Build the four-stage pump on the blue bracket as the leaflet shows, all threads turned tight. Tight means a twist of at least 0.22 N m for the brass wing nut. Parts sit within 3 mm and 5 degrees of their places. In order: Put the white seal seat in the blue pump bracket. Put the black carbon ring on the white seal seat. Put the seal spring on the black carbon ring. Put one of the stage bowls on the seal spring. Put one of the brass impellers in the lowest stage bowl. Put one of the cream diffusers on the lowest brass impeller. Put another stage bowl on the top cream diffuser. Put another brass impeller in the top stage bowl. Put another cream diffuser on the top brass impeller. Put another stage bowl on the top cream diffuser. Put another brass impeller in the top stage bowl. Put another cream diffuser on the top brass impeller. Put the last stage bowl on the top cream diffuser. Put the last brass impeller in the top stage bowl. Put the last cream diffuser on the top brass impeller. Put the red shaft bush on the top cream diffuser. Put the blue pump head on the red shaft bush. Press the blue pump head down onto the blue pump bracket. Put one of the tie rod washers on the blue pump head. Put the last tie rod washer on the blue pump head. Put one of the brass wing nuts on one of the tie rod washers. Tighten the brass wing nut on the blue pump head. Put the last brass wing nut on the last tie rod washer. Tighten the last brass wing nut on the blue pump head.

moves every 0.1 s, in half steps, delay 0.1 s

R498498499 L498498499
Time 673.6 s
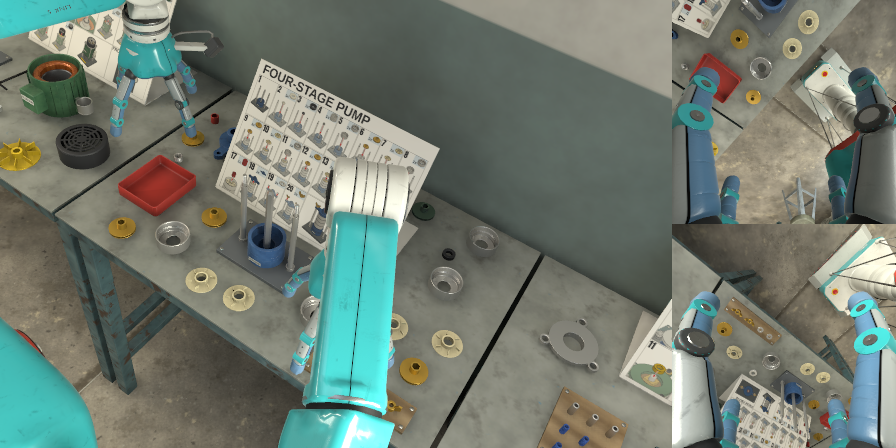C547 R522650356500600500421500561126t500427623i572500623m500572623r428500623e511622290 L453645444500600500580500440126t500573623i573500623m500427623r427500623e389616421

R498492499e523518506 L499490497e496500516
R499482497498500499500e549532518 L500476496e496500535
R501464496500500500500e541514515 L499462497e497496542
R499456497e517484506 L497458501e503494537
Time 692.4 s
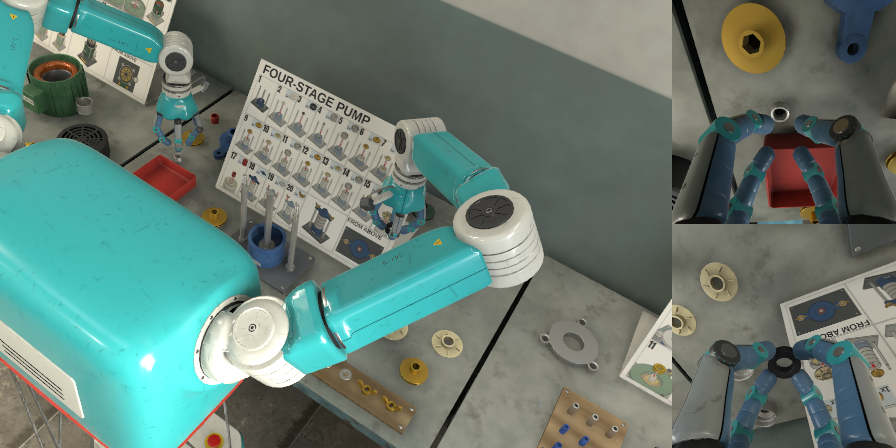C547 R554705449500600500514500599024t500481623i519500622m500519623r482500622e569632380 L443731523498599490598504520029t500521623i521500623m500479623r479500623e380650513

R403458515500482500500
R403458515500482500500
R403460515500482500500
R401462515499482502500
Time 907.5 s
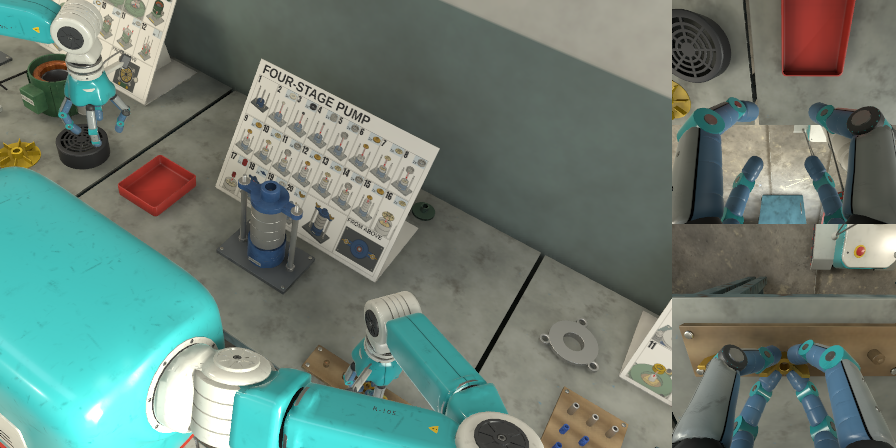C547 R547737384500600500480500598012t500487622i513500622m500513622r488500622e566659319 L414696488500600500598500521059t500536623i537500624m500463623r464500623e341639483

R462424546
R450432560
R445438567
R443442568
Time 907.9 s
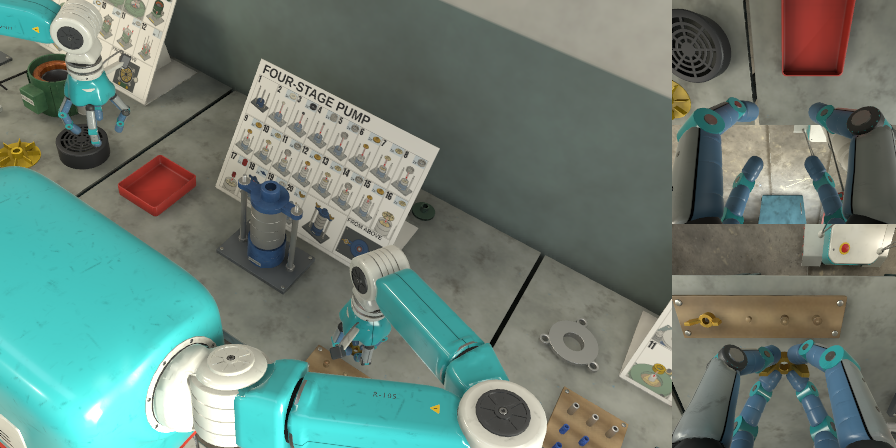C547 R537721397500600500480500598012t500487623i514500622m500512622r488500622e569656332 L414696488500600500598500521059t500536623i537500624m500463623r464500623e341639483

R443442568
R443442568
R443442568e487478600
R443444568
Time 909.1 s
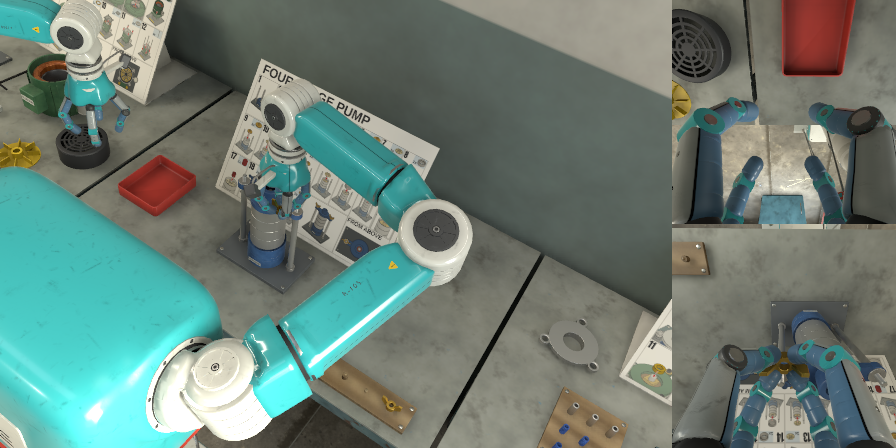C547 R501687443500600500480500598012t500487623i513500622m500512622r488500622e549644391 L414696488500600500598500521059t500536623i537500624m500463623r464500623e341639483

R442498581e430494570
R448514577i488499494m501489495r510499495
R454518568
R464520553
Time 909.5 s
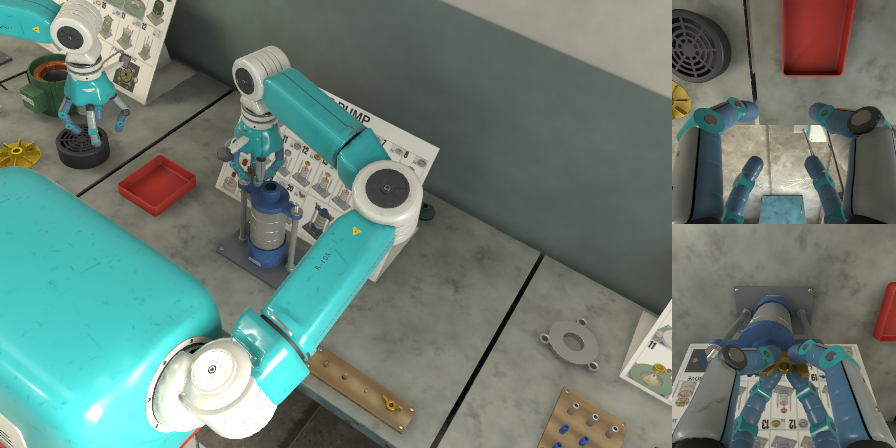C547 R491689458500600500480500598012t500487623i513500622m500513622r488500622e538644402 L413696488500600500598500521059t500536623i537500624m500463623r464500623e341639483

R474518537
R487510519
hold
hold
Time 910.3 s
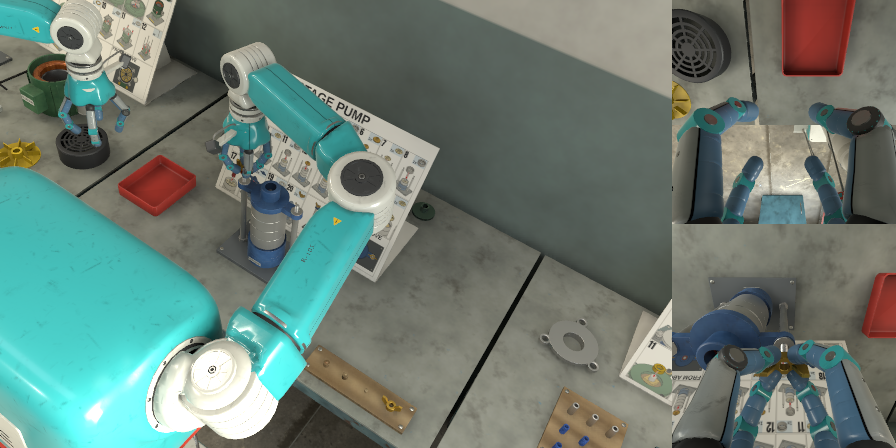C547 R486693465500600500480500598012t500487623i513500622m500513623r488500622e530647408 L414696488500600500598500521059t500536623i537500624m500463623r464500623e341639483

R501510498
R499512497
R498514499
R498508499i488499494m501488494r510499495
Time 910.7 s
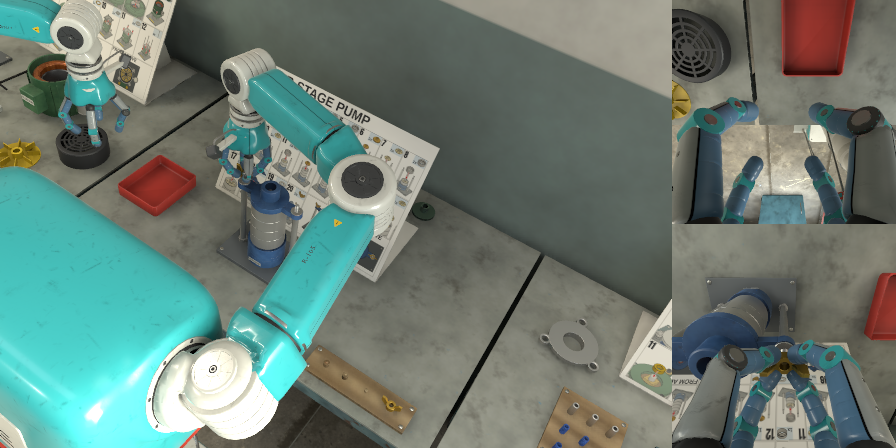C547 R486696465500600500480500598012t500487623i513500622m500513623r488500622e531648408 L414696488500600500598500521059t500536623i537500624m500463623r464500623e341639483

hold
Ri488499494m501489494r510499495
hold
R499498497500508500500
R499498497500544500500
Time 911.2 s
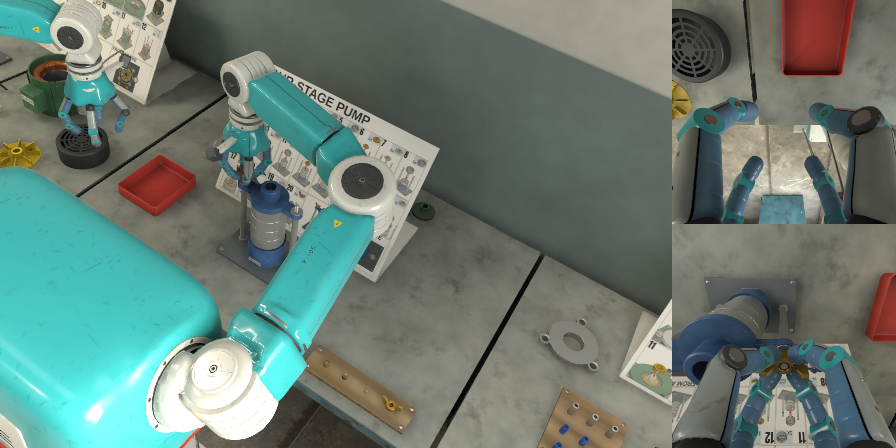C547 R486697466500600500480500598012t500487623i513500622m500512623r488500622e531649409 L414696488500600500598500521059t500536623i537500624m500463623r464500623e341639483

R498498499498582499500e494484498
R498498499498600499500
R498498499500606500500t500506497i491499496m501491496r508499496
R500498500500606500500t500502499i497500499m500497499r503500499
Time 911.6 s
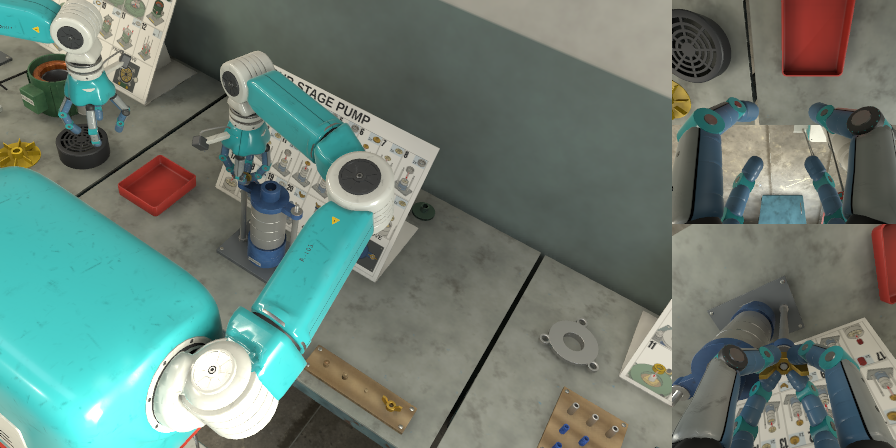C547 R486697465500600500529500596012t500487623i513500622m500512622r487500622e530646408 L414696488501600500598500521059t500536623i537500624m500463623r464500623e341639483

R500498500500606500500t500499500i501500500m500501500r499500500
R498498499500606500500t500498500i502500500m500502500r498500500e496480494
R499498497500606500500
R501498498500606500500
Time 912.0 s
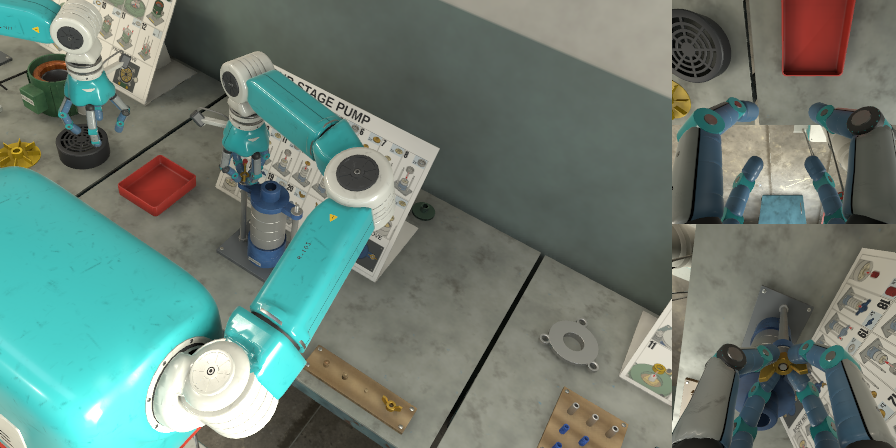C547 R486697466500600500588500547015t500485623i514500622m500514623r485500623e529643408 L414696488500600500598500521059t500536623i537500624m500463623r464500623e341639483

R501494498500596500500i501500500
R499472497500546500500
R499452497500490500500
R499462497500438500500r501500499e497490497
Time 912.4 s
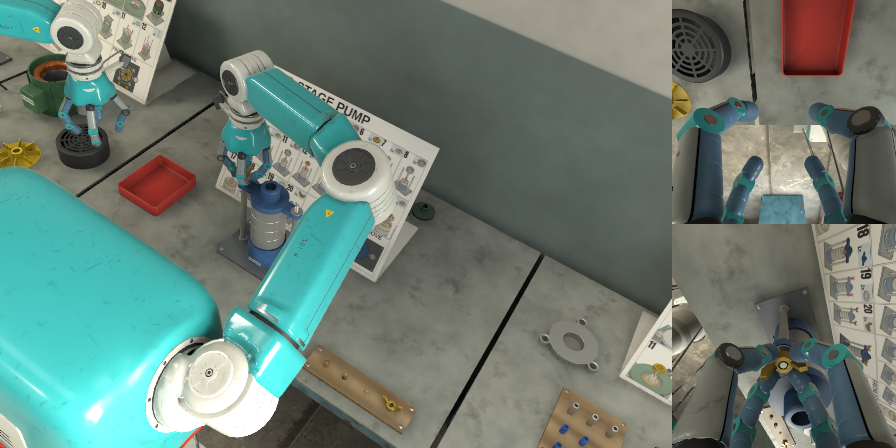C547 R486695465500600500599500489017t500485623i516500623m500515623r484500623e528640407 L414696488500600500598500521059t500536623i537500624m500463623r464500623e341639483

R499484497500404500500m500501500e499502502
R498496499500392500500t500499500r499500500
R498498499500390500500m500502500
R501498498502388501500i501500500r498500501
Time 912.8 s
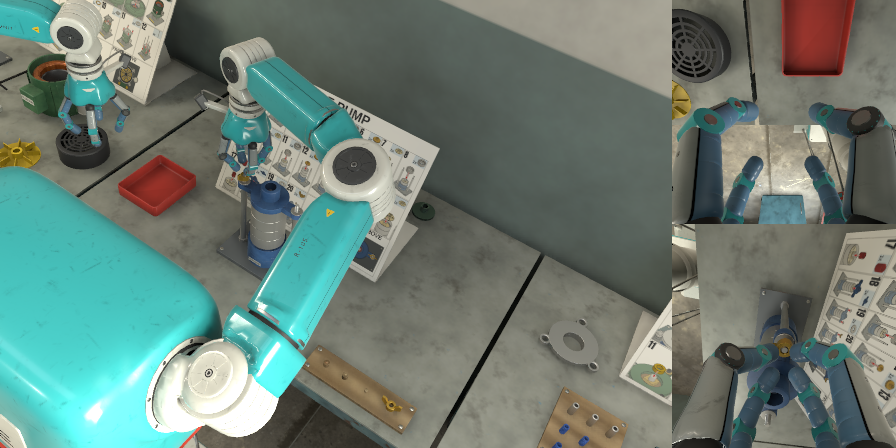C547 R486690465500600500588500547017t500485623i516500623m500515623r485500622e528640407 L414696488501600500598500521059t500536623i537500624m500463623r464500623e341639483

R501498498502388501500
R499498497501388498500e504512501
R498498499501388498500
R498498499500390500500
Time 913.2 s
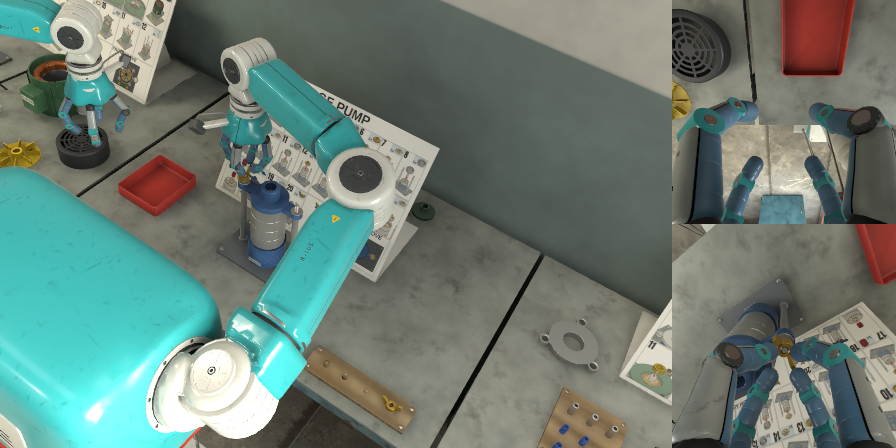C547 R486690465500600500526500597020t500484623i517500623m500517623r484500623e530644408 L414696488500600500598500521059t500536623i537500624m500463623r464500623e341639483

R499498497500390500500
R499496497500388500500e501512503
R499498497500388500500
R498498499502390501500
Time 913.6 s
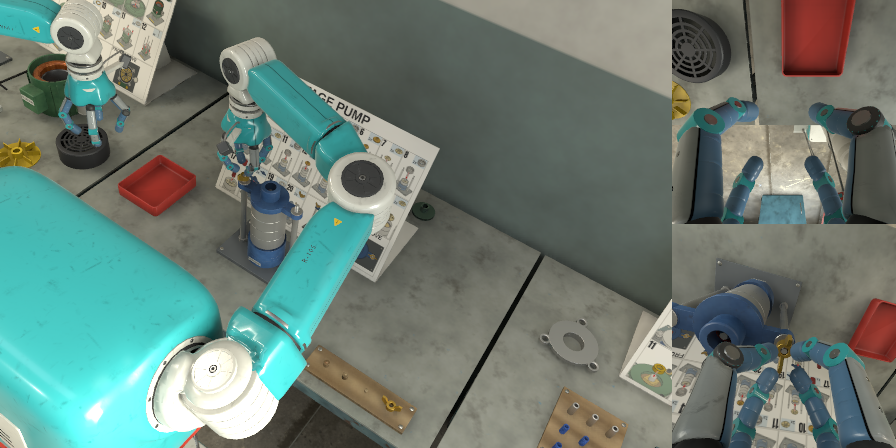C547 R486690465500600500447500585020t500484623i517500623m500517623r484500623e530647409 L414696488500600500598500521059t500536623i537500624m500463623r464500623e341639483

R500498500502388501500e501508503
R501496498501388498500
R499496497501396498500
R498498499500434500500
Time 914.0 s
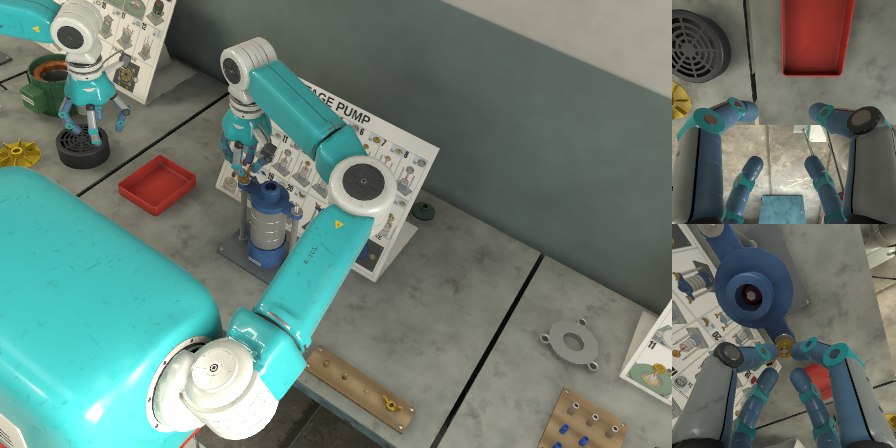C547 R486690465500600500402500519020t500484623i517500623m500517623r484500623e530650409 L414696488501600500598499521059t500536623i537500624m500463623r464500623e341639483

R498498499
hold
hold
hold
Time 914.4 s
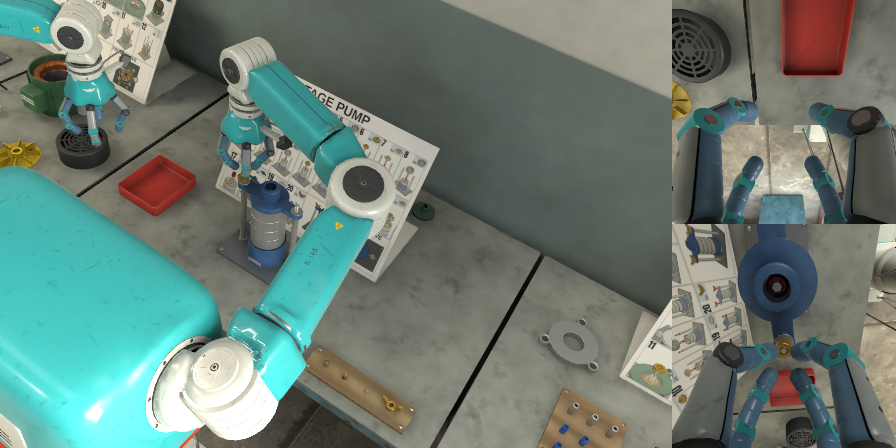C547 R486690465500600500401500490020t500484623i517500623m500517623r484500623e530651410 L414696488500600500598500521059t500536623i537500624m500463623r464500623e341639483

hold
R501516498500512500500
R501534498500528500500
R501528498500562500500
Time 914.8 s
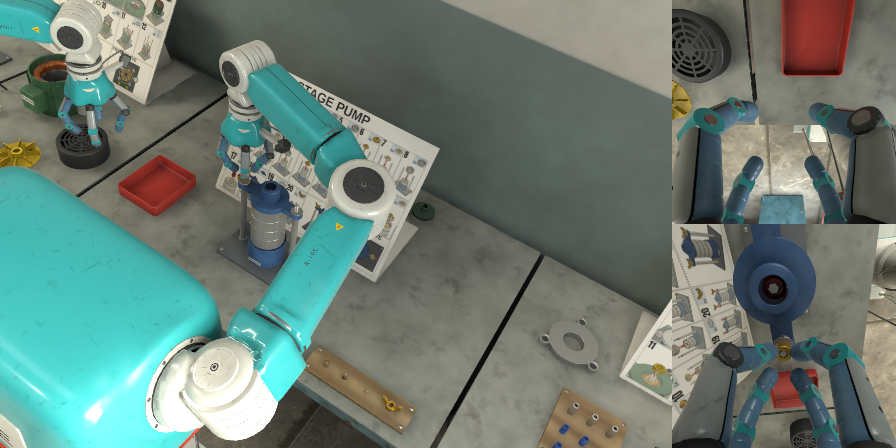C547 R486693465500600500400500496020t500484623i517500623m500517623r484500623e530652410 L413696488501600500598500521059t500536623i537500624m500463623r464500623e341639483

R498508499500594500500e501494498
R499498497500608500500e499484497
R501496498500612500500
R501498498500612500500i500500501
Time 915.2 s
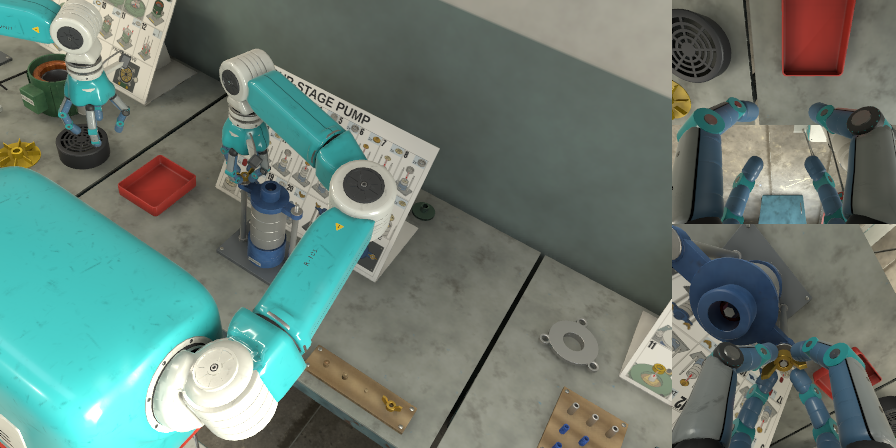C547 R486696465500600500419500559020t500484623i517500623m500517623r483500623e531652409 L413696488500600500598500521059t500536623i537500624m500463623r464500623e341639483

R501496498500612500500
R499496497500612500500e500484496
R499498497500614500500i499500500
R499498497499614502500r501500500
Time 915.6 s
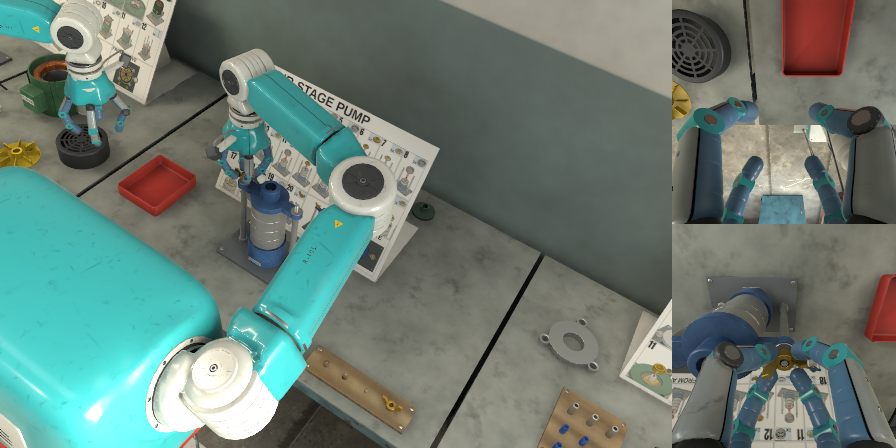C547 R486695465501600500489500599020t500484623i518500624m500517623r483500623e531649409 L414696488501600500598499521059t500536623i537500624m500463623r464500623e341639483

R499498497499612502500e496486499
R501496498498612499500i499500499
R499496497500612500500
R498498499500612500500i498500499
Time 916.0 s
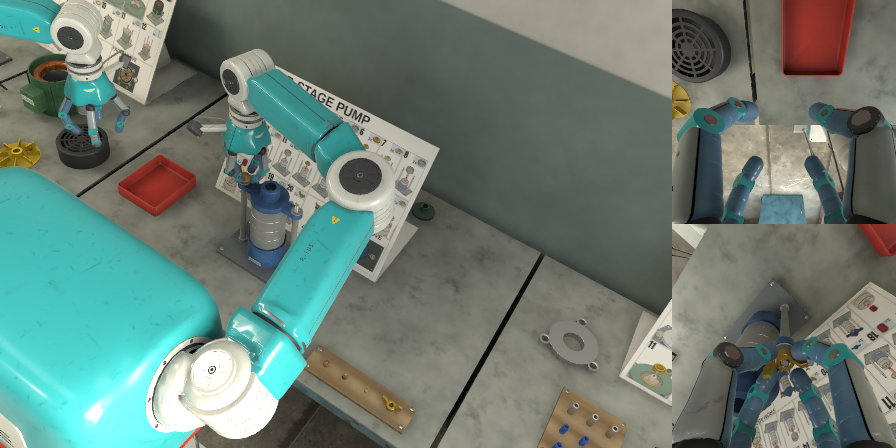C547 R486696465500600500566500575020t500484623i518500624m500517623r483500623e530646408 L413696488500600500598500521059t500536623i537500624m500463623r464500623e341639483

R499498497500612500500e495480496
R498496499500614500500
R499492497500602500500i498500499
R501478498500552500500
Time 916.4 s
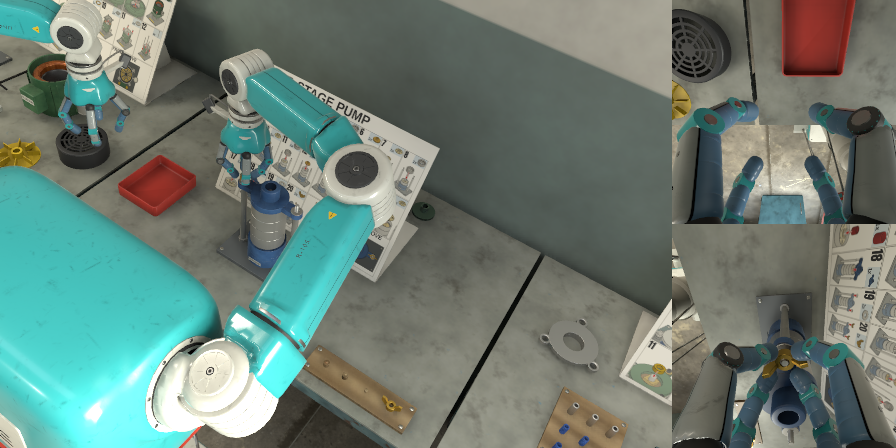C547 R486696465500600500600500503020t500484623i517500623m500517623r483500623e529642407 L413696488501600500598499521059t500536623i537500624m500463623r464500623e341639483

R501462498500492500500
R500468500500438500500i497500499
R499488497500406500500i499500500e501508503
R498498499500394500500i501500501e501510503
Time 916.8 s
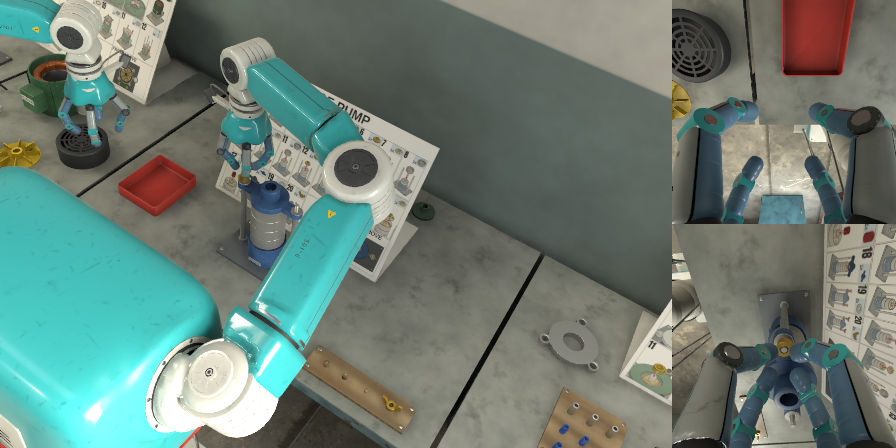C547 R486690465500600500598500519020t500484623i515500623m500517623r484500623e529641407 L413696488501600500598500521059t500536623i537500624m500463623r464500623e341639483

R498498499502390501500
R499498497502390501500i501500500
R499498497500390500500
R500496500501390498500
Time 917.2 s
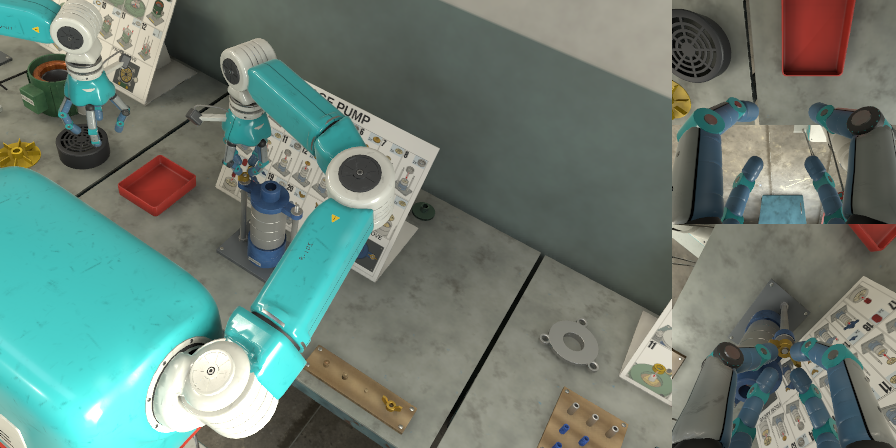C547 R486690465500600500555500584020t500484623i516500623m500517623r484500623e530644408 L414696488500600500598500521059t500536623i537500624m500463623r464500623e341639483

R498498499500390500500e501510503
R499498497500390500500
R499498497502390501500
R499498497502390501500
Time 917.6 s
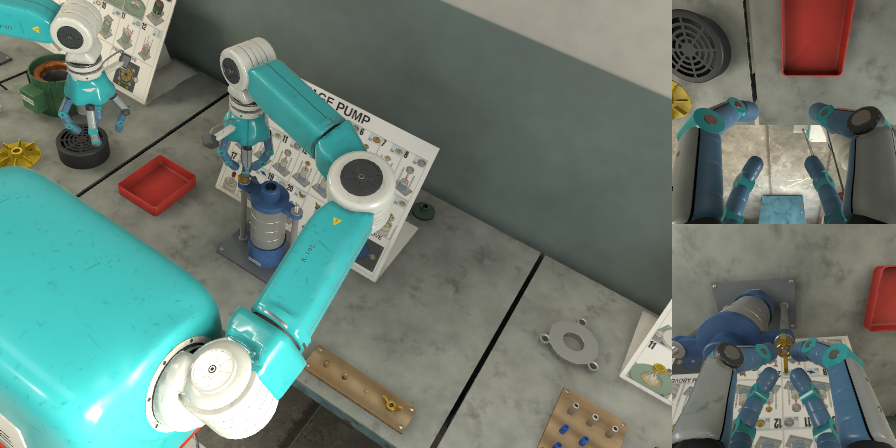C547 R486691465500600500467500594020t500484623i517500623m500517623r484500623e530648409 L414696488501600500598499521059t500536623i537500624m500463623r464500623e341639483

R500496500500390500500
R500496500501392498500e499508502
R499498497501392498500
R499498497502390501500
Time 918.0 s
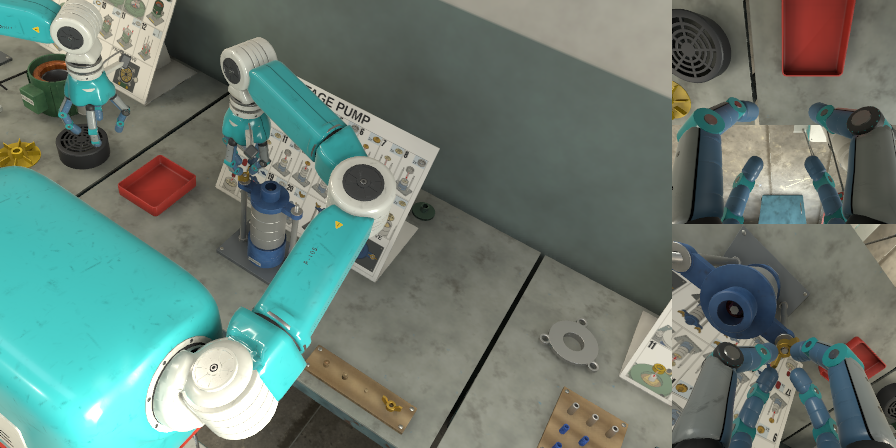C547 R486690465500600500414500551020t500484623i517500623m500517623r484500623e530650409 L413696488500600500598500521059t500536623i537500624m500463623r464500623e341639483

R498498499500390500500e499508502
R498498499500390500500
R499496497500390500500
R499496497502390501500
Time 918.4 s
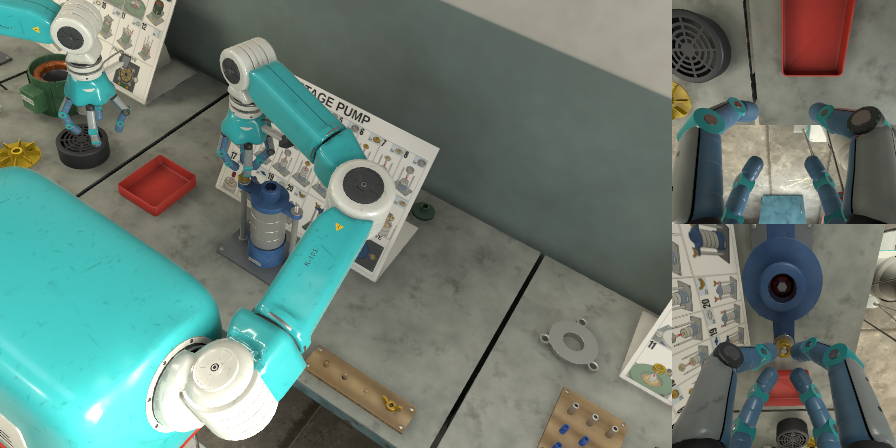C547 R486691465500600500404500473020t500484623i517500623m500517623r484500623e530652410 L413696488500600500598500521059t500536623i537500624m500463623r464500623e341639483

R501498498502390501500e502506501
R498498499503390499500
R498496499503390499500e501490496
R499498497500390500500e499484497
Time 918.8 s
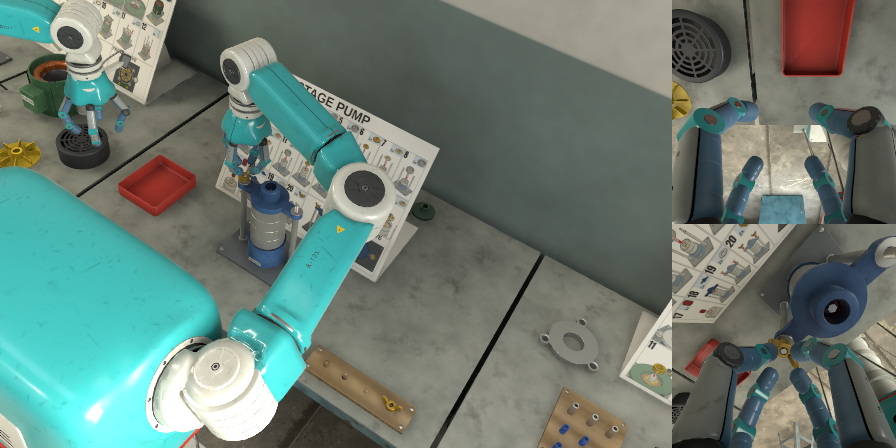C547 R486691465500600500454500411020t500484623i517500623m500517623r484500623e530654410 L414696488501600500598500521059t500536623i537500624m500463623r464500623e341639483

R501496498500398500500
R499498497500434500500
hold
R498496499
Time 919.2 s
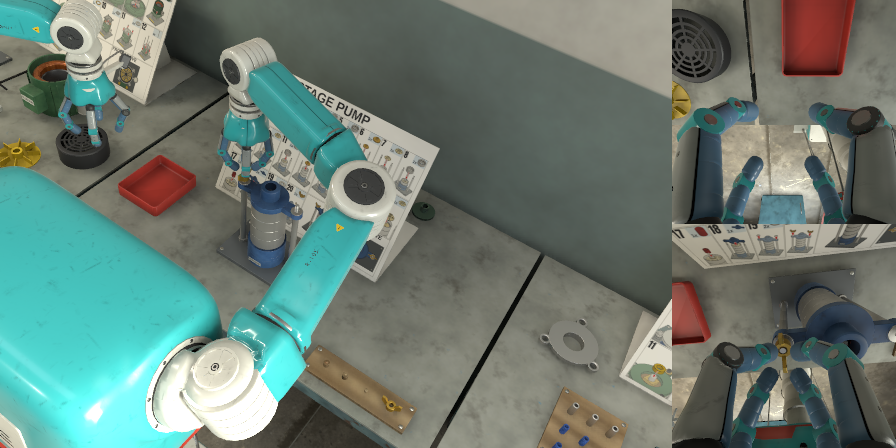C547 R486691465500600500511500401020t500484623i517500623m500517623r484500623e530652410 L414696488500600500598500521059t500536623i537500624m500463623r464500623e341639483

hold
R500500500
R501518498
R499532497500508500500
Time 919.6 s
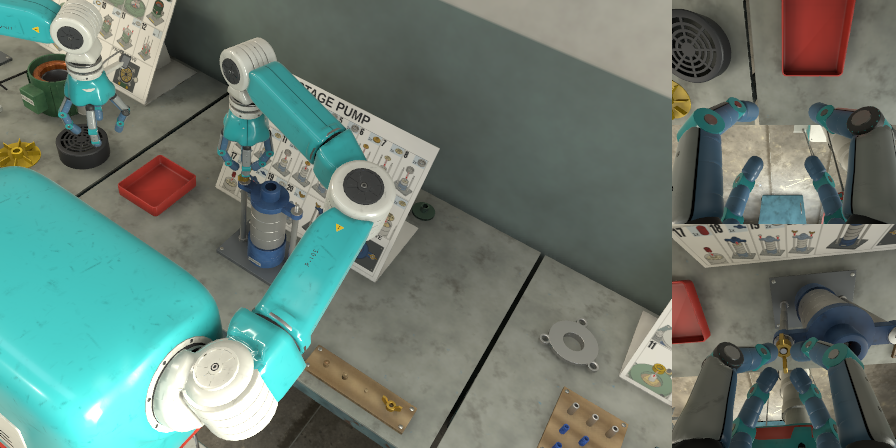C547 R486691465500600500511500401020t500484623i517500623m500517623r484500623e530652410 L414696488500600500598500521059t500536623i537500624m500463623r464500623e341639483

R498524499500546500500
R498508499500588500500
R499498497500608500500e501486496
R501498498500612500500
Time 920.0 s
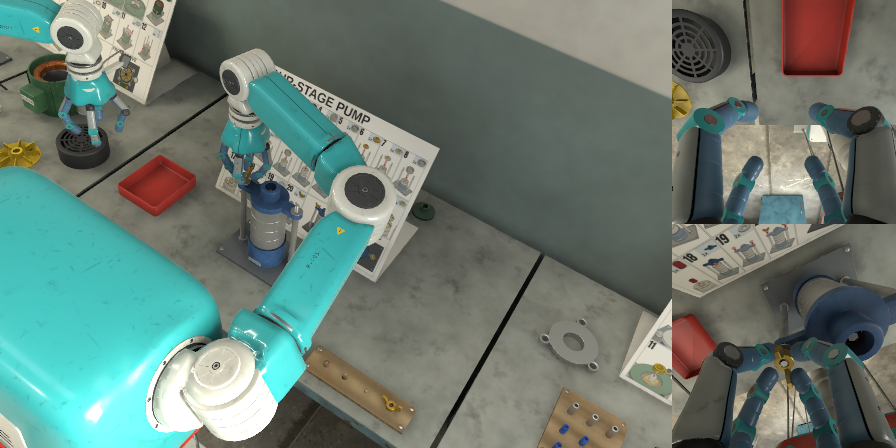C547 R486696465500600500468500405020t500484623i517500623m500517623r484500623e531655410 L414696488500600500598500521059t500536623i537500624m500463623r464500623e341639483

R501498498500614500500
R499498497500612500500t500500501
R499496497498612499500m500500501e499490497
R499496497498614499500
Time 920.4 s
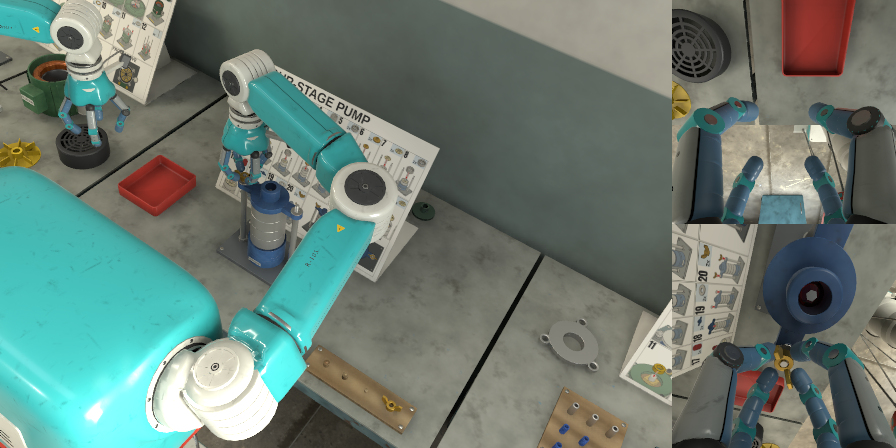C547 R486696465500600500405500469021t500483624i517500623m500517623r484500623e531652409 L414696488500600500598500521059t500536623i537500624m500463623r464500623e341639483

R501498498500614500500e499486497
R501498498500612500500m500499500
R499498497500612500500
R499498497500614500500t500500499e499488497
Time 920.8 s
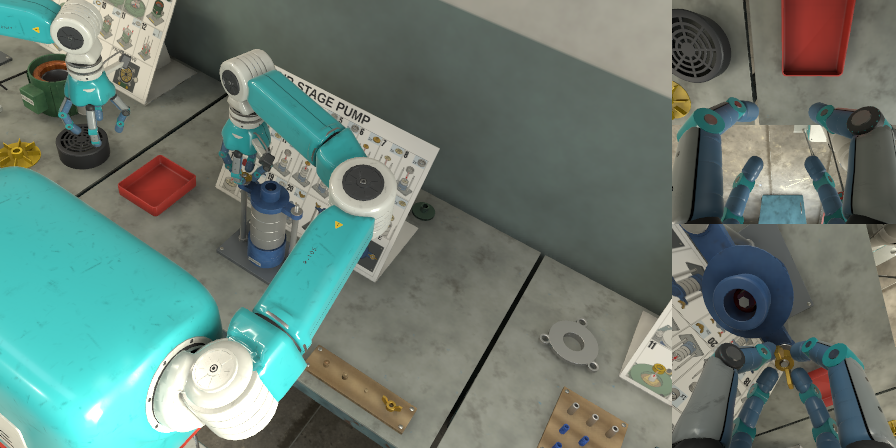C547 R486696465501600500408500540021t500483624i517500623m500518624r484500623e531650409 L414696488500600500598500521059t500536623i537500624m500463623r464500623e341639483

R499498497499614502500m500498499
R498496499499612502500e497484497
R500496500500612500500t500499500
R499496497500614500500
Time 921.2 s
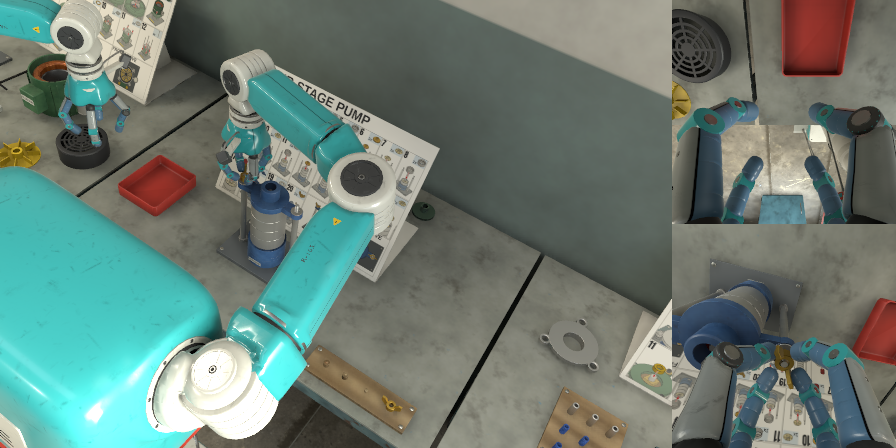C547 R486696465500600500467500594021t500483623i517500623m500517624r484500623e530647408 L414696488500600500598500521059t500536623i537500624m500463623r464500623e341639483

R499498497500614500500e494482498
R501498498498614499500t500501500
R501496498500614500500m500498499
R501496498500612500500
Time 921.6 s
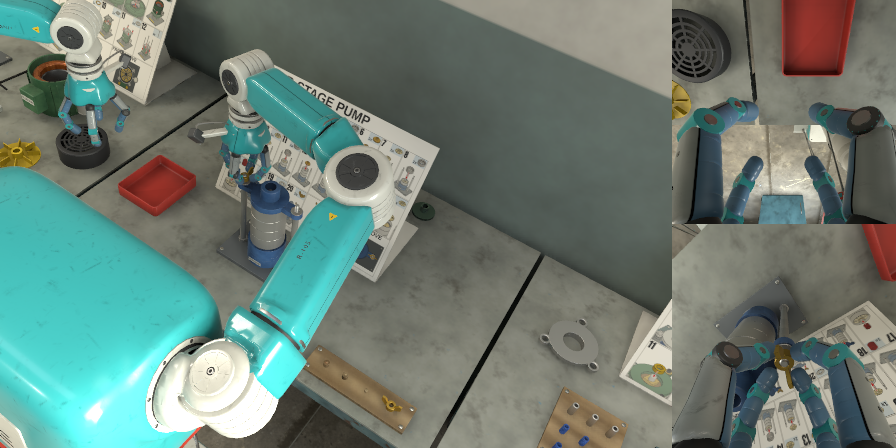C547 R486696465500600500549500587021t500483623i517500623m500517624r484500623e529643408 L413696488501600500598499521059t500536623i537500624m500463623r464500623e341639483

R501498498500612500500e493480495
R499498497500614500500m500498499
R499496497500614500500
R499492497500602500500e491478495
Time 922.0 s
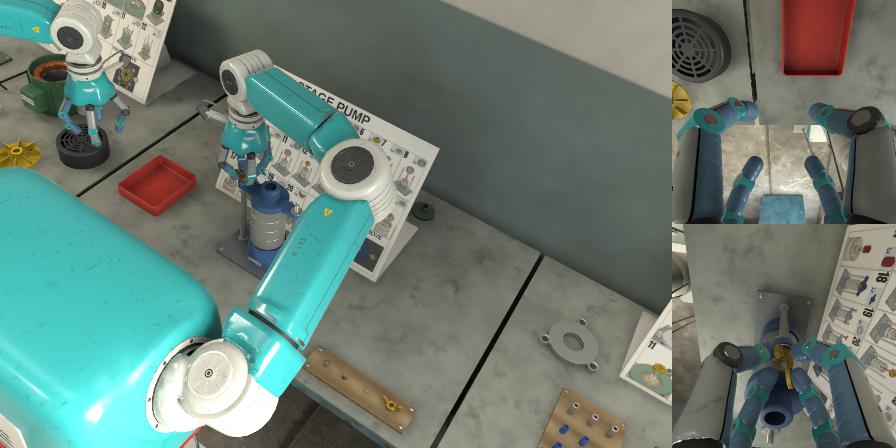C547 R486696465500600500597499523020t500483623i517500623m500517623r484500623e528640407 L413696488500600500598500521059t500536623i537500624m500463623r464500623e341639483

R499478497500550500500
R499462497500490500500
R499470497500438500500t500501499m500499499
R498488499500406500500
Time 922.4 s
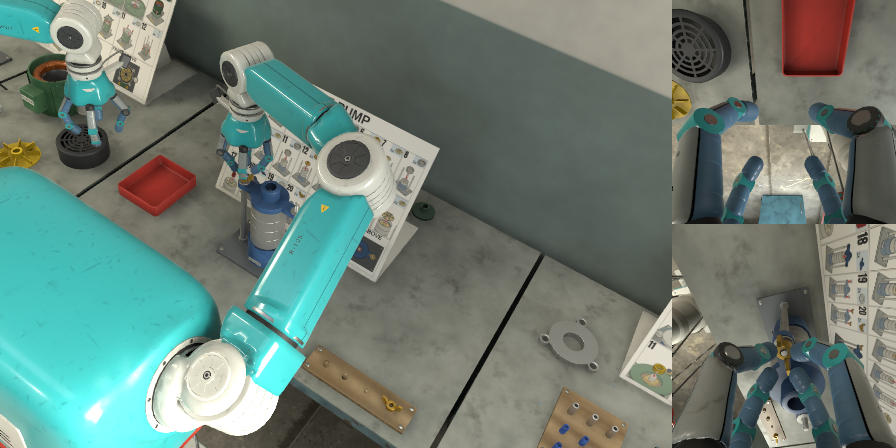C547 R486691465500600500600500502019t500483623i517500623m500516623r484500623e527636406 L414696488501600500598499521059t500536623i537500624m500463623r464500623e341639483

R500498500500394500500m500501500e507518505
R500498500502392501500t500500501m500501501
R499498497502390501500m500501501
R499498497500390500500e504518506
